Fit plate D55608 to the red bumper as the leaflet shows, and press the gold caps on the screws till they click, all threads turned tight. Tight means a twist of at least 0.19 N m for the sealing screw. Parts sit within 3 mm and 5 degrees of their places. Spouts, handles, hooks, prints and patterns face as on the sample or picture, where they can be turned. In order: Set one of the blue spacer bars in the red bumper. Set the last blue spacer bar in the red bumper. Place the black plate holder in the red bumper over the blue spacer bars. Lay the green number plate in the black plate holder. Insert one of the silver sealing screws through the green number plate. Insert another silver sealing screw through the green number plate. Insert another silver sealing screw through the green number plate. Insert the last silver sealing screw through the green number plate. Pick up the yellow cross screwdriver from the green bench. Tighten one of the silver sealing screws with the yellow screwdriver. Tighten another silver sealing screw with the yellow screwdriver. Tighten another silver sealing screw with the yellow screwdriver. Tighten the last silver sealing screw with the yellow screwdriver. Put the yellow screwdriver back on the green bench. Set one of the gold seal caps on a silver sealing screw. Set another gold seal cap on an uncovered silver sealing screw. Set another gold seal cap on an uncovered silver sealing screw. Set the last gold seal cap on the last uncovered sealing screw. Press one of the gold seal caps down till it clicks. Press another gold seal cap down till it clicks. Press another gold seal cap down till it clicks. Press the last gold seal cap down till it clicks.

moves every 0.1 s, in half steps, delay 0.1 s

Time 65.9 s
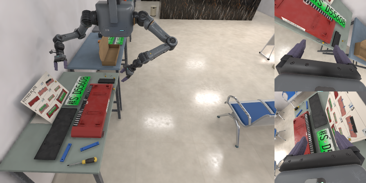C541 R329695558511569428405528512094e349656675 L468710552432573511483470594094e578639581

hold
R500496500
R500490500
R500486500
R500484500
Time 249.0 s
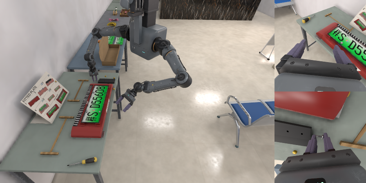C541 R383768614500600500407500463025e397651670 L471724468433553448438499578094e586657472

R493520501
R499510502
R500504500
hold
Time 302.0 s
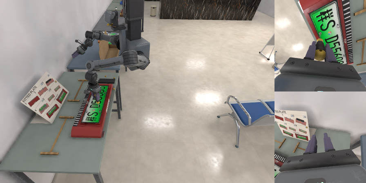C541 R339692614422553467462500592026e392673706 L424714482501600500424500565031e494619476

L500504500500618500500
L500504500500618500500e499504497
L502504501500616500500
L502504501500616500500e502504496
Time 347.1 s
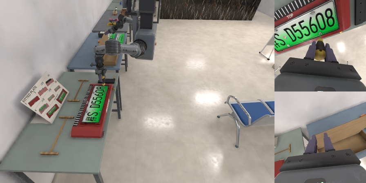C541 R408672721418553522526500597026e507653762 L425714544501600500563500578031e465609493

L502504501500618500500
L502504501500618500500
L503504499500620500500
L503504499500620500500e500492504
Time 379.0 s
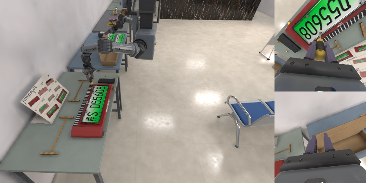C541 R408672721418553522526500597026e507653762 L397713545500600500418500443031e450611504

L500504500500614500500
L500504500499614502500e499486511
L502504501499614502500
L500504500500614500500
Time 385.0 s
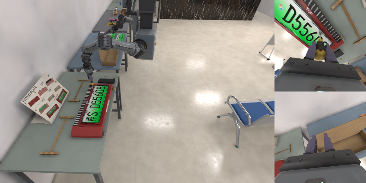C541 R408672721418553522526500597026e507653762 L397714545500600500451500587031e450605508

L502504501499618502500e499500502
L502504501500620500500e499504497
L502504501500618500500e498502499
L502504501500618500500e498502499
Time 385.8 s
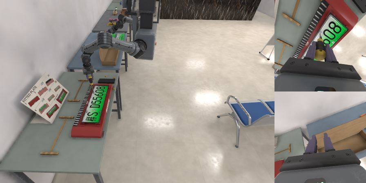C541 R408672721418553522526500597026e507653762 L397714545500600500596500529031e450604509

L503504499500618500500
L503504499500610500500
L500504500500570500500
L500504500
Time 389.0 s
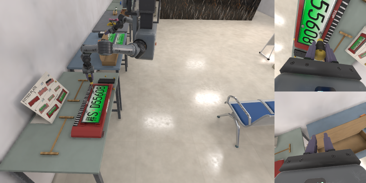C541 R408672721418553522526500597026e507653762 L397712545500600500402500479031e450614502

L500498500500462500500
L500500500500460500500
L500500500500460500500
L500500500500456500500
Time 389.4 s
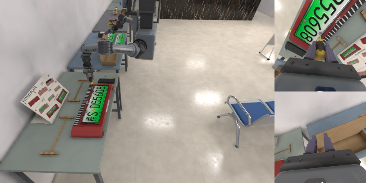C541 R408672721418553522526500597026e507653762 L397712545500600500413500450031e450613502

L502500501500430500500e500498500
L502500501500408500500
L499504502500436500500
L500510500
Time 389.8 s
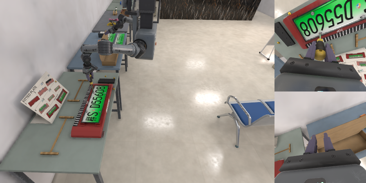C541 R408672721418553522526500597026e507653762 L397713545500600500450500413031e450614502

L500508500500512500500
L501504498500532500500
L500502500500538500500
L500502500500540500500
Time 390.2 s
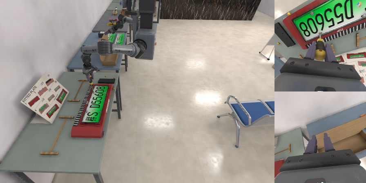C541 R408672721418553522526500597026e507653762 L397714545500600500441500419031e450614502

L500504500500540500500
L500504500500546500500
L501504498500574500500
L501504498500596500500
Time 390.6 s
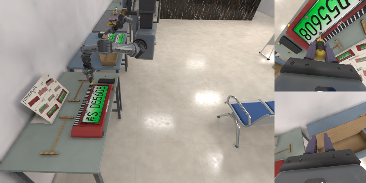C541 R408672721418553522526500597026e507653762 L397714545500600500417500444031e450612503

L500504500500582500500
L502504501499556502500
L502504501499544502500
L501504498500540500500e500502500
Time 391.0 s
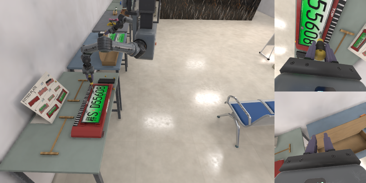C541 R408672721418553522526500597026e507653762 L397714545500600500400500495031e450609505

L500504500500540500500
L500504500500546500500
L500504500500572500500e499492506
L500504500500596500500
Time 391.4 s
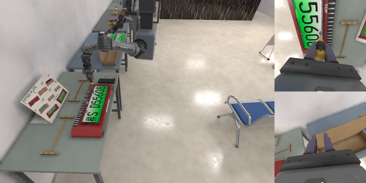C541 R408672721418553522526500597026e507653762 L397714545501600500405500530031e450608506

L502504501499584502500
L502504501499558502500
L500504500500544500500
L500504500500540500500
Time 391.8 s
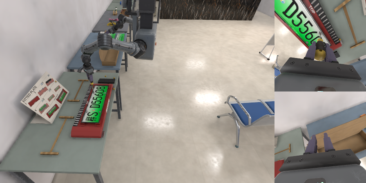C541 R408672721418553522526500597026e507653762 L397714545500600500434500575031e450606508

L501504498500540500500
L503504499500544500500
L502504501499572502500e499494506
L502504501499602502500e498502499
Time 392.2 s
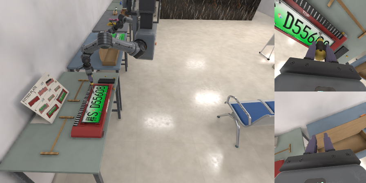C541 R408672721418553522526500597026e507653762 L397714545500600500463500593031e450604509

L500504500500616500500e497502501
L500504500500620500500e498506499
L502504501500620500500e500502500
L502504501500618500500e499504497
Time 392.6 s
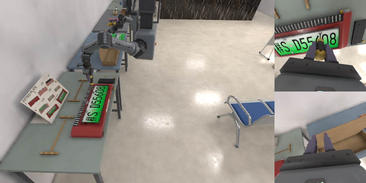C541 R408672721418553522526500597026e507653762 L397714545500600500547500588031e450604509

L502504501500618500500e500500500
L502504501500620500500e498496504
L502504501500620500500e499504497
L503504499500618500500
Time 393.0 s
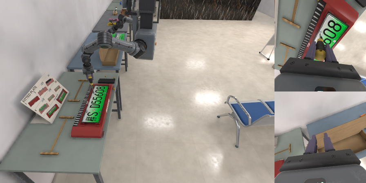C541 R408672721418553522526500597026e507653762 L397714545500600500598500518031e450603510

L501504498500620500500e502488510
L503504499500612500500
L502504501500570500500
hold
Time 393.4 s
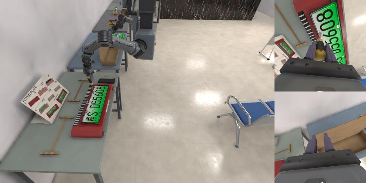C541 R408672721418553522526500597026e507653762 L397714545500600500580500441031e450601511

L500504500
hold
hold
L502496501
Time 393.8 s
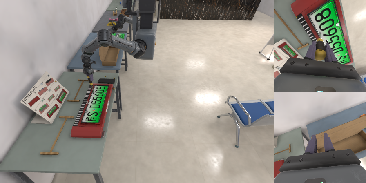C541 R408672721418553522526500597026e507653762 L397714545500600500578500437031e450601512

L502492501500492500500
L500492500500450500500
L498496499500406500500
L498498499500388500500
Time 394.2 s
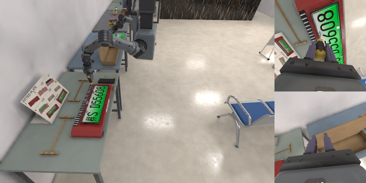C541 R408672721418553522526500597026e507653762 L397713545500600500591500460031e450601511

L498498499500384500500e497526479
L498500499500382500500
L500502500500382500500
L500500500500384500500
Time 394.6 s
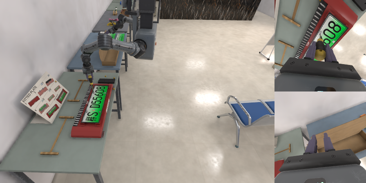C541 R408672721418553522526500597026e507653762 L397713545500600500589500545031e450606507

L500498500500382500500e500522487
L501500498498382499500
L501500498498382499500
L498498499499384502500e500520487
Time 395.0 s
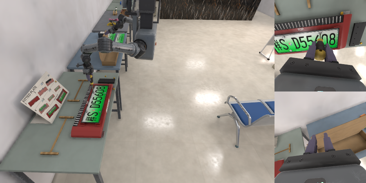C541 R409672721418553522526500597026e507653762 L397713545500600500520500598031e450610504

L500500500500384500500
L503502499500382500500
L500500500500382500500e500500500
L500500500500382500500
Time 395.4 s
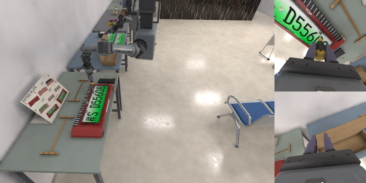C541 R408672721418553522526500597026e507653762 L397713545500600500437500577031e450614502

L500498500500382500500e503496499
L500500500500382500500
L500498500500384500500
L502500501500382500500e501494503
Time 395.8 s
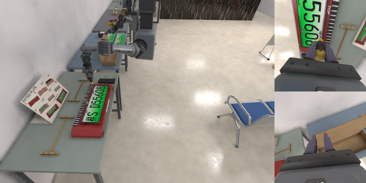C541 R408672721418553522526500597026e507653762 L397713545500600500400500499031e450614502

L502500501500382500500
L500498500500382500500
L500500500500390500500e499498502
L500506500500432500500
